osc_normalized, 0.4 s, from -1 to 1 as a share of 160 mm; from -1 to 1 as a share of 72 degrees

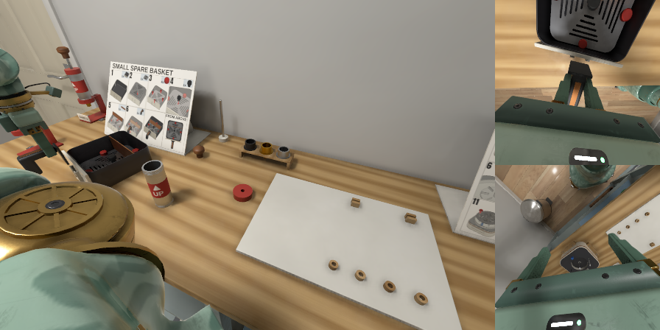R 346 -221 349, 0 0 -100, 0 100 0, 110. L 16 782 136, 1 0 -100, 22 -97 0, 25. Base. Head 52 37. Camera 143 68 451, 49 62 -61, 78 -62 0

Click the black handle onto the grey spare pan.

[0.000, 0.000, 0.000, 0.000, 0.000, 0.000, -1.00, -0.002, 0.004, -0.078, 0.000, 0.000, 0.000, 0.99, 0.000, 0.000, 0.000, 0.000, 0.000]
